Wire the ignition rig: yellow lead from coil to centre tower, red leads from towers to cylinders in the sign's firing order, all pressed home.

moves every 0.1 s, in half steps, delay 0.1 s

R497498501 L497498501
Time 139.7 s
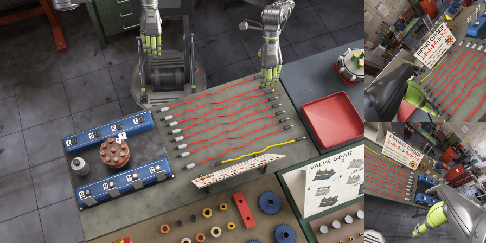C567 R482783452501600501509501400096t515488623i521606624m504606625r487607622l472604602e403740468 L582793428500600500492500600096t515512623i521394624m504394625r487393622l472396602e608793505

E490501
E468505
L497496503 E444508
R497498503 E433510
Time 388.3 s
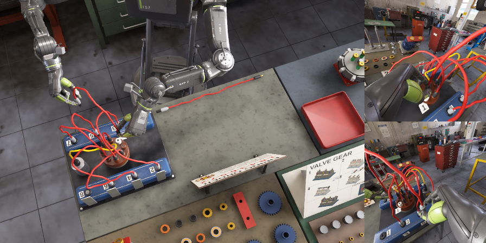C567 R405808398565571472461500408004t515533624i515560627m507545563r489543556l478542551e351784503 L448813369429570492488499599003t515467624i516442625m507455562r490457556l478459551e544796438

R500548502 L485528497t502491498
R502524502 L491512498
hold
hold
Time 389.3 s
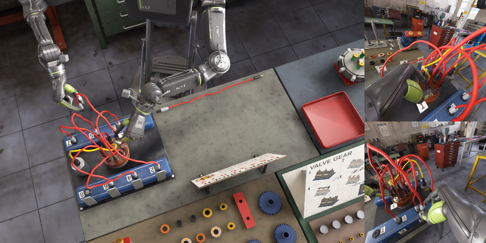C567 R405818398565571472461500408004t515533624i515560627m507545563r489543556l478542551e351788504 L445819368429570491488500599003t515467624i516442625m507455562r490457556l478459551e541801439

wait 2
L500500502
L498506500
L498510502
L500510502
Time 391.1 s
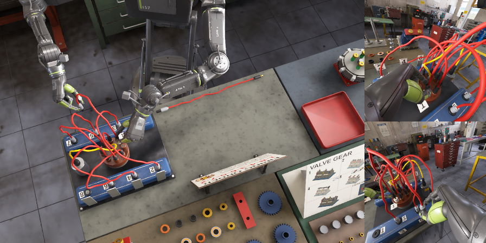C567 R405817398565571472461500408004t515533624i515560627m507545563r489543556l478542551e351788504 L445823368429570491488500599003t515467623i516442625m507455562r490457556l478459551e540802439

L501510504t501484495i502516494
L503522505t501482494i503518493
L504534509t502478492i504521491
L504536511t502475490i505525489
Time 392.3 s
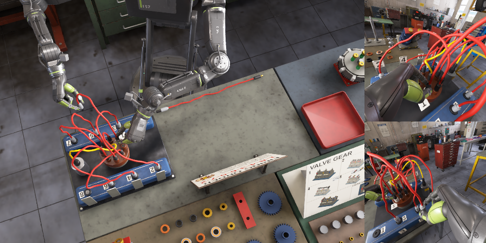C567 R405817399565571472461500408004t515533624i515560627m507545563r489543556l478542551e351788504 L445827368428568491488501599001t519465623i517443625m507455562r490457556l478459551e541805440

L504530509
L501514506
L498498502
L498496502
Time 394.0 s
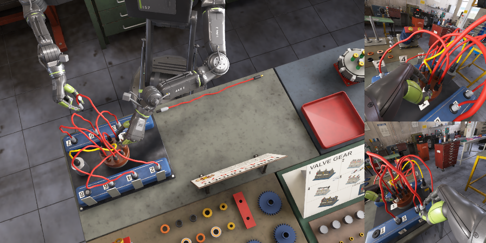C567 R405817398565571472461500408004t515533624i515560627m507545563r489543556l478542551e351788504 L444826369429570492488499599011t516471624i515434625m507457569r490459562l478461556e540804440

R521494514500502500500 L521482504i500501500m500499504e518488498
R556488533500506500500 L557466511r500500502l501499503e553482499
R585482548500510500500 L587458517500502498500m500500502e579480506
R595480552500512500500 L598464519r500500501l501500501e585486515
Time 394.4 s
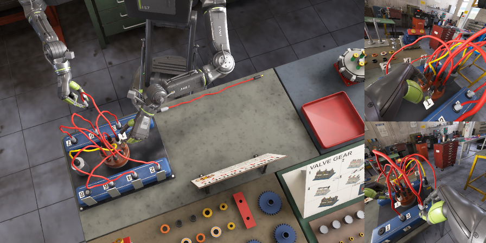C567 R412816402564571470458500409004t515533624i515560627m507545563r489543556l478542551e351788504 L452822370429570491487500599011t516471624i515435625m507457573r490460565l478460558e546802440

R595484546500512502500t501515495i503485495 L600476518l500501501e584494523
R598492537502512502500t501518494i503483494 L600490520500504500500e586496529
R599498522502514502500t501520493i503481493 L598498521e585496535
R600504508500514502500t502522492i503478491 L598502519500504500500e582494540
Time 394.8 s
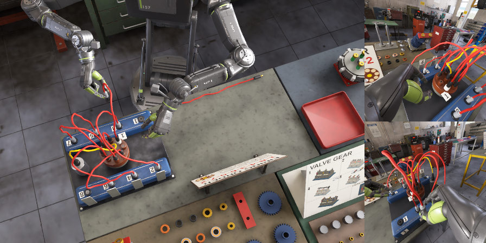C567 R432813411561571465450500414004t515534624i516560627m507545563r489543556l478542551e354789497 L473818374430571493490500599011t516471624i515435625m507457574r490460566l478461560e565800445

R601512493501516504500t502519493i503481492 L598506520
R599520484503516504500t502512496i502488496m500500499 L600510520500504500500
R589532475503516504500 L596510519
R575546466503514504500e582528432 L588508519
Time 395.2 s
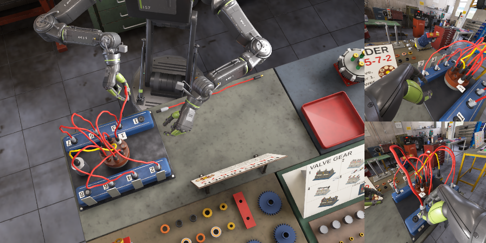C567 R453817408555573459440500420004t514534624i515560626m507545563r489543556l478542551e369795476 L494820377429571494492500600011t516471624i515435625m507457574r490460566l478461560e582799454

R550558467500508502500e563526458 L561504516500502498500
R523566473 L526502509
R503560483t502515495i503485495 L501498504500502500500
R496548493t501513496i502487496
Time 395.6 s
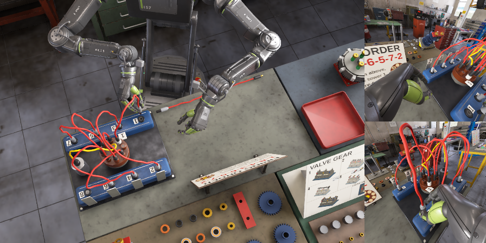C567 R463830402552574457436500423004t515534624i515560626m507545562r489543556l478542551e382801466 L505822380429571495493500600011t516471624i515435625m507457574r490460566l478461560e591798462

R498530498
R500512502
L500498502
hold
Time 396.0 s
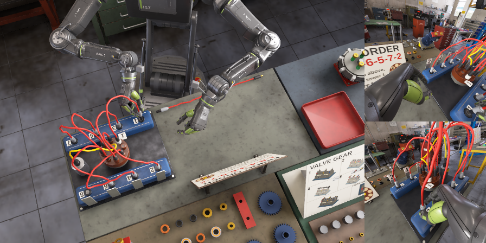C567 R463836401552574457436500423004t515534624i515560626m507545562r489543556l478542551e382805468 L505822380429571495493500600011t516471624i515435625m507457574r490460566l478461560e591798462

hold
R496498503
hold
R495498503 L495498503
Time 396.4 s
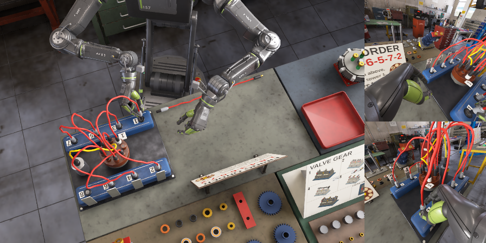C567 R463836401552574457436500423004t515534624i515560626m507545562r489543556l478542551e382806468 L505822380429571495493500600011t516471624i515435625m507457574r490460566l478461560e591798462

R495498503
hold
R496498503
L498498502
hold
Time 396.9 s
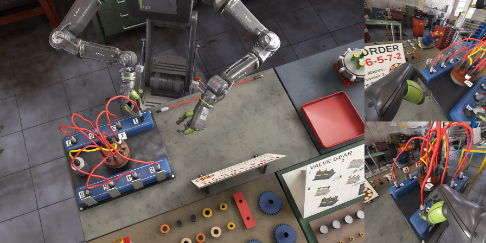C567 R462836401552574457436500423004t515534624i515560626m507545562r489543556l478542551e382806468 L504822380429571495493500600011t516471624i515435625m507457574r490460566l478461560e591798462

R500500500
R500504500
R500508500
R498508500
R498506502
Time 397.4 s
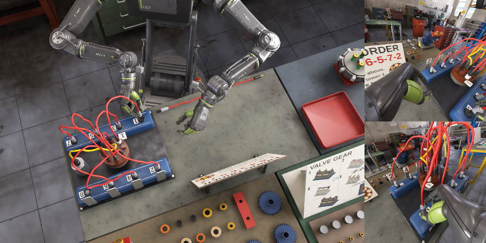C567 R462837401552574457436500423004t515534624i515560626m507545562r489543556l478542551e382806468 L504822380429571495493500600011t516471624i515435625m507457574r490460566l478461560e591798462

R498504502
R500504502e502496498
R500506502
R498506502 L498498502
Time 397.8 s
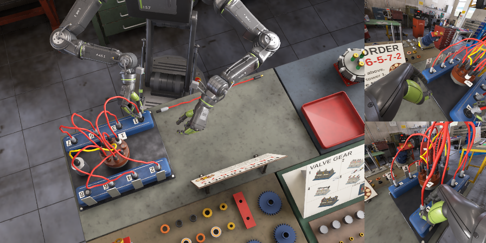C567 R462839401552574457436500423004t515534624i515560626m507545562r489543556l478542551e382807468 L504822380429571495493500600011t516471624i515435625m507457574r490460566l478461560e591798462

R498506502
hold
R498498502
hold
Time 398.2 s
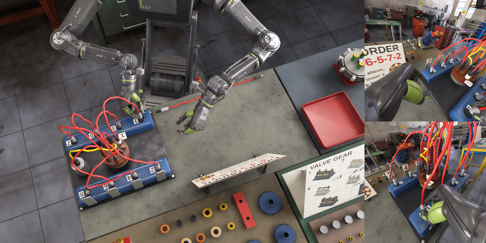C567 R462840401552574457436500423004t515534624i515560626m507545562r489543556l478542551e382807468 L504822380429571495493500600011t516471624i515435625m507457574r490460566l478461560e591798462

hold
hold
hold
R500496502
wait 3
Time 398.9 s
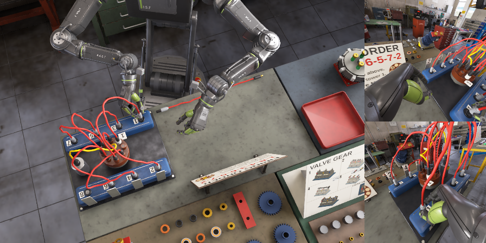C567 R462840401552574457436500423004t515534624i515560626m507545562r489543556l478542551e382807468 L504822380429571495493500600011t516471624i515435625m507457574r490460566l478461560e591798462

hold
R500506500t502517494i503482494m500500501
R502516500t502519493i503481493
R503526504i503480493
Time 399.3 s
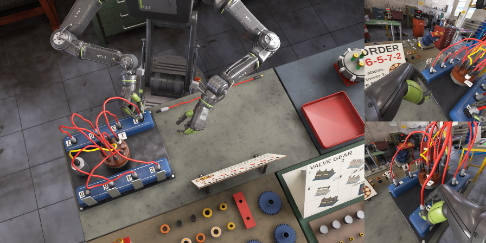C567 R463841400552573456436500423003t515534624i515560626m507545562r489543556l478542551e382807468 L504822380429571495493500600011t516471624i515435625m507457574r490460566l478461560e591798462

R502534508t502523492i504477491
R502534512t502526489i505473488
R503532516t502529488i506469486
R504530509t502530486i507464482
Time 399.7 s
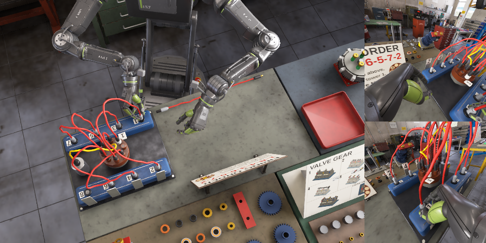C567 R463844401552572455436499423002t517536624i516560627m507545563r489543556l478542551e383810469 L504822380429571495493500600011t516471624i515435625m507457574r490460566l478461560e590798462

R504530501t502533484i507461479
R498520498t503534482i508460477e502502500
R492522502e495498503
R491522508t503535482
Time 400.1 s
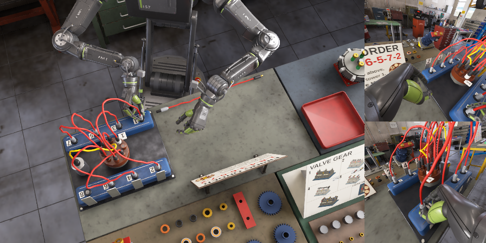C567 R463845401553572455436499423002t517535624i516560626m507545563r489543556l478542551e383811470 L504822380429571495493500600011t516471624i515435625m507457574r490460566l478461560e590798461

R493520514
R499520513
R502518510
R503508505
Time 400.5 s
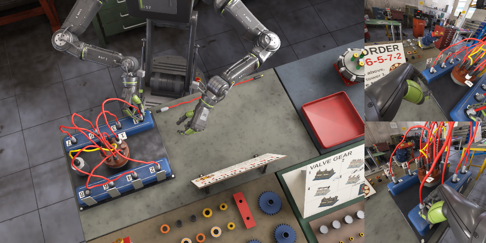C567 R463845401552572455436499423002t518536624i516560626m507545563r489543556l478542551e382810470 L505822379429571495493500600011t516471624i515435625m507457574r490460566l478461560e590798461

R502496500
R500496500
hold
Rt504532484i507464481
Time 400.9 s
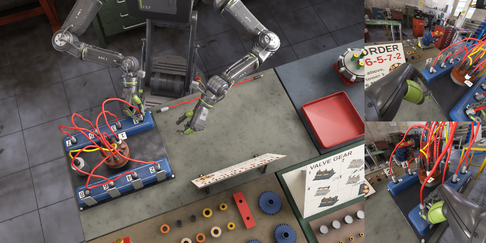C567 R463845400552574457436500423002t516535624i515560626m507545563r489543556l478542551e383810469 L504822380429571495493500600011t516471624i515435625m507457574r490460566l478461560e590798462

Rt503526489i506470486m500500499
Rt502518494i504478492r500501499l500500499
R500498502t502517494i503479492r500500499
Rt501509498i501489497l501500500
Rt500501500i499500500m500500501r500500501l500500501
Rt500499500i500502500r500500501
Rt500497499i500504499
Rt500493500i500506499m500500502r500499502l501499502
Rt500493500i500505499m500497504r500498505l501499503
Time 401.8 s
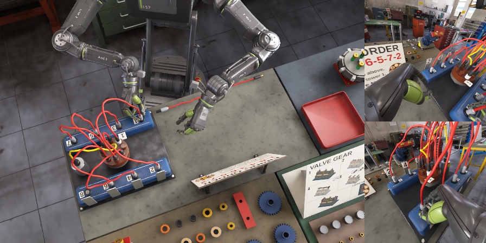C567 R463845401552574457436500423006t516533624i515563626m507545563r490543556l477542551e383810469 L504822380429571495493500600011t516471624i515435625m507457574r490460566l478461560e591798462

Rt500496500i500503499m500499507r500499504l501498505
Ri500499500m500500504r500497504l500499503
R496496503t500501500m500500503r500498504l501498503
R498494502m499500502l501499504
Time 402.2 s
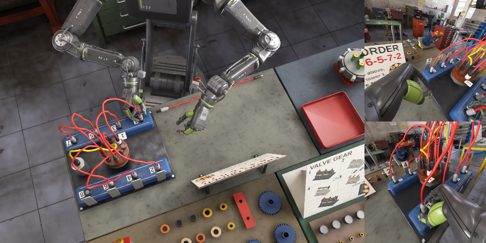C567 R463845400552574457436500423014t515527624i515567625m507543569r490541561l478540555e383810469 L504822380429571495493500600011t516471624i515435625m507457574r490460566l478461560e591798462

R485480515l501499503 L509484512500500492500
R459460541m500500502r500500502e455474521 L531460530500500480500
R451436557m500500502l500500501 L544440546500502469500
R468416562m500500502 L547436551501502465500
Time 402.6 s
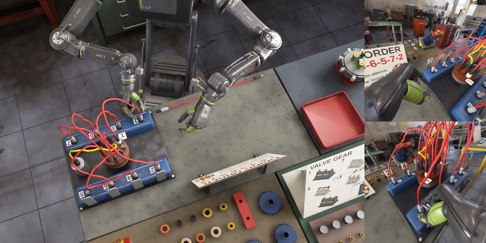C567 R459841404552574457436500423012t516528624i515566626m506543571r490539564l479539559e379807471 L508819382434575495493500600011t516471624i515435625m507457574r490460566l478461560e593795463

R492404551503496504500m500500502r500501501 L549438549503502467500
R507398533504490511500m500500502e503434477 L551440547503502467500
R514402518508484519500m500501502 L551440547503502465500e512456510
R514416507509480525500 L551442547503502465500e510456510
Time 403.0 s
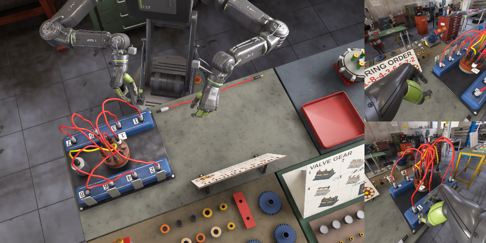C567 R456822414551576459438499421012t515528624i515566626m506543573r490540566l478539559e374797471 L519806393455589496494501600010t516471624i515435625m507457574r490460566l478461560e597786467

R510426500510476529500 L549440549503502467500
R507434494510476529500 L547438549503504467500
R507442493510476529500 L549442549503502465500
R506444491510476527500 L549440549501502465500
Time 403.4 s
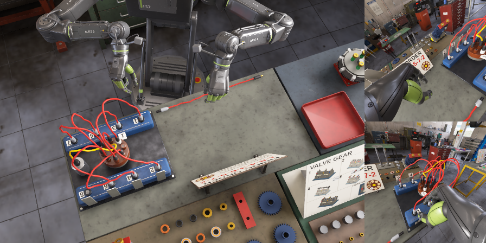C567 R458807414540587472453494412012t515528624i515566626m506544574r490540566l478539559e377782466 L531795403478597499495500600010t516471624i515435625m507457574r490460566l478461560e599778469

R506446489510476527500 L547440549503502465500
R506450489510476529500 L547442548503502467500
R506450489510478529500 L534454536503502475500
R506450491508478527500 L516476519501502487500
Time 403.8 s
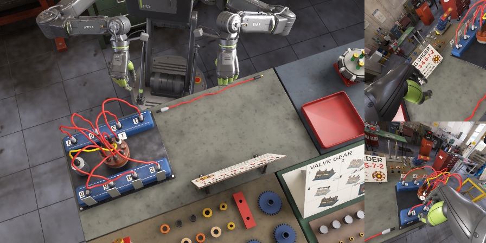C567 R459796412525596485471493405012t515528624i515566626m506544574r490540566l478539559e383771463 L543783413503600500496500600010t516471624i515435625m507457574r490460566l478461560e600772470

R506452491508476527500
R506452489510476527500
R506452489510476527500
R506452491510476529500
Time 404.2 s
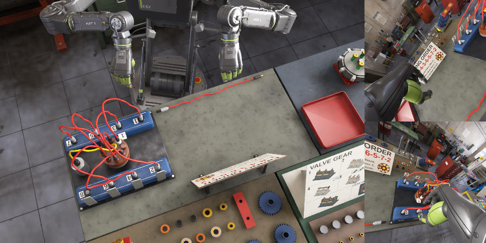C567 R460786409506600495489496401012t515528624i515566626m506544574r490540566l478539559e390762460 L546780415508600500497500600010t516471624i515435625m507457574r490460566l478461560e600770471

R505462495507482523500
R502480500
hold
hold
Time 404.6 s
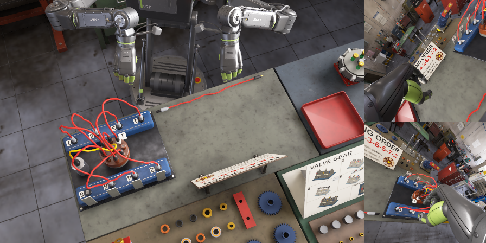C567 R461779408491600500502500400012t515528624i515566626m506544574r490540566l478539559e397755459 L546780415508600500497500600010t516471624i515435625m507457574r490460566l478461560e600770470

hold
hold
B499499504
R498498502 B494498516
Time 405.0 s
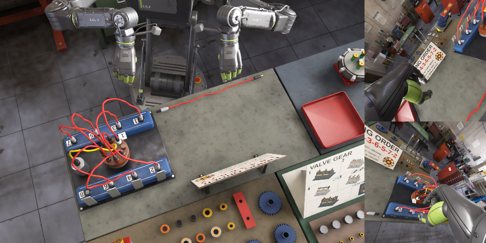C567 R461779408491600500502500400012t515528624i515566626m506544574r490540566l478539559e397755459 L546780415508600500497500600010t516471624i515435625m507457574r490460566l478461560e600770470

B487495533
B481493549
B477491561
B475489567
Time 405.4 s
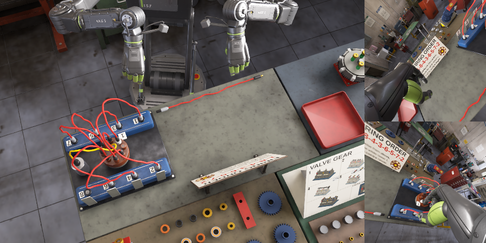C567 R470779410491600499511500401012t515528624i515566626m506544574r490540566l478539559e402755457 L554780425508600501489500599010t516471624i515435625m507457574r490460566l478461560e603770486

B475489568
B476490564
B480492554
B485493541
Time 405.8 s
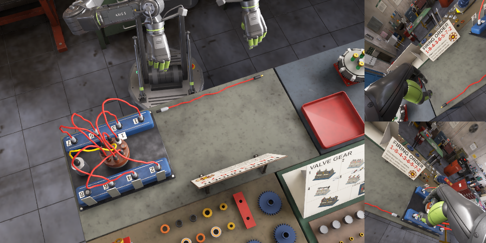C567 R491779423492600497530500405012t515528624i515566626m506544574r490540566l478539559e415755454 L570780454508600502469500595010t516471624i515435625m507457574r490460566l478461560e607770521

B491496524
hold
hold
hold
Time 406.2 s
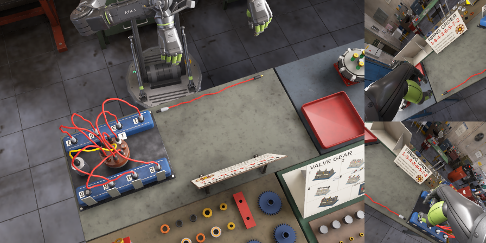C567 R498779428492600496538500408012t515528624i515566626m506544574r490540566l478539559e420755453 L575780466508600503462500592010t516471624i515435625m507457574r490460566l478461560e606770537

hold
hold
hold
hold
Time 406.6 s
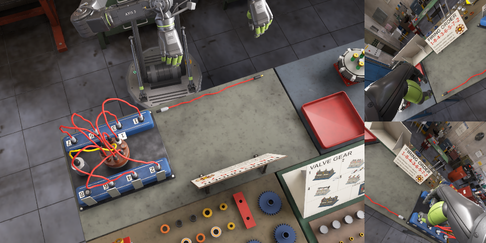C567 R499779427492600497538500407012t515528624i515566626m506544574r490540566l478539559e420755453 L575780465507600503462500592010t516471624i515435625m507457574r490460566l478461560e606770536

hold
hold
R493542495496500512500t500498500i500502500 L506540499504500488500t499502500i500498500
R487586490491500521500 L515580496510500477500
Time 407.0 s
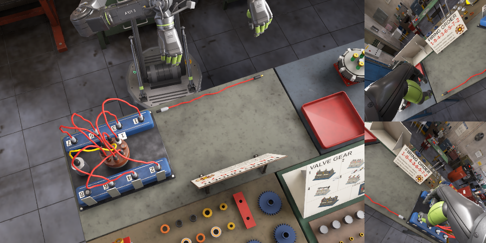C567 R498779428492600497538500407012t515528624i515566626m506544574r490540566l478539559e420755453 L575780465508600503462500592010t516471624i515435625m507457574r490460566l478461560e606770536

R487606490490500527500 L519598495512500474500i500499500
R486602488490500527500 L521598495510498473500t500501500
R486602488490500527500e517534493 L521598497510498473500
R485604490488500526500e523534494 L519596497510500473500
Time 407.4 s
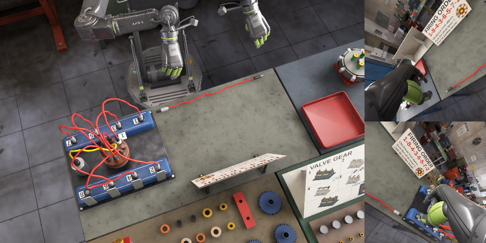C567 R496799425474596490538500407015t515526624i515568626m506544575r490540566l478539559e422763451 L580799464525596511461500592013t515473624i515433625m507457574r490460566l478461560e606776537

R486602488488500526500e527538494 L517596495510500473500
R486604488490500527500e529538497 L519598495510500473500
R486604486490500525500 L519600495510500473500e493530479
R486604488488500524500 L519600495510500473500
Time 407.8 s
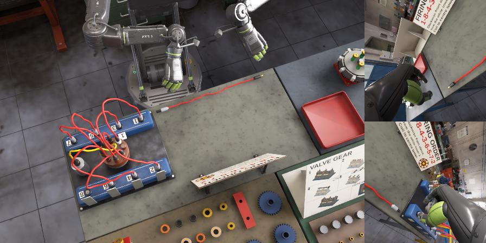C567 R493822422456588482538500408015t515526624i515568626m506544575r490540566l478539559e427770450 L586820463543588519460500592013t515473624i515434625m507457574r490460566l478461560e606783534

R486600488488500524500 L521596495510498473500
R486596488490500525500 L519592497510498475500
R487584490491500521500 L514580498509500479500
R491566492491500517500e531534509 L511564498507500483500
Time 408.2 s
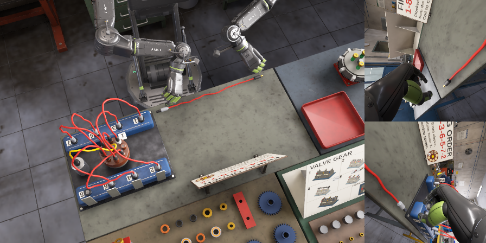C567 R489844419441577476538500408015t515526624i515568626m506544575r490540566l478539559e435782450 L592841461559577526459500591013t515473624i515434625m507457574r490460566l478461560e603790528

R494536497 L506534501504500490500
L500508502
R495500503500500500500 L497500504
L498496502
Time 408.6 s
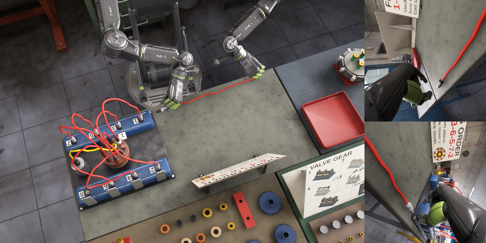C567 R488853418435571473538500408015t515526624i515568626m506544575r490540566l478539559e439786451 L594850461564571529459500591013t515473624i515434625m507457574r490460566l478461560e601793525

hold
hold
L498496500
hold
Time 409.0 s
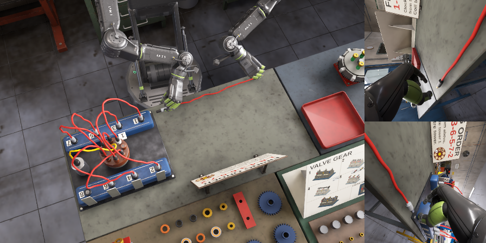C567 R488853418435571473538500408015t515526624i515568626m506544575r490540566l478539559e439786451 L594850461564571529459500591013t515473624i515434625m507457574r490460566l478461560e601794525

hold
L498496502
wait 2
R499522504 L496522499500502498500
R501544506500502500500 L492544497
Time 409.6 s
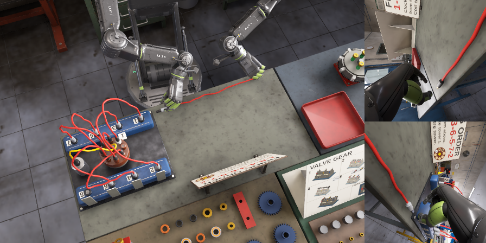C567 R488853418435571473538500408015t515526624i515568626m506544575r490540566l478539559e439786451 L594850461564571529459500591013t515473624i515434625m507457574r490460566l478461560e601793525

R501550506 L492548497500502500500
R501540504 L496538497
R499530504 L496530499
R497520504 L496520501
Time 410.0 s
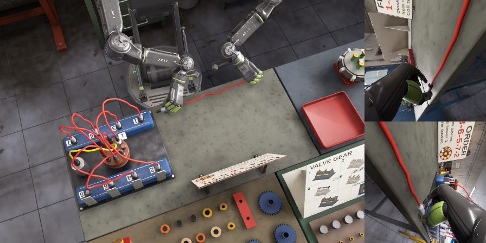C567 R489863419434571474537500407015t515526624i515568626m506544575r490540566l478539559e442793453 L593860460565571528461500592013t515473624i515434625m507457574r490460566l478461560e599798524

R496512501 L497510504
R496510501
hold
Lt502501500
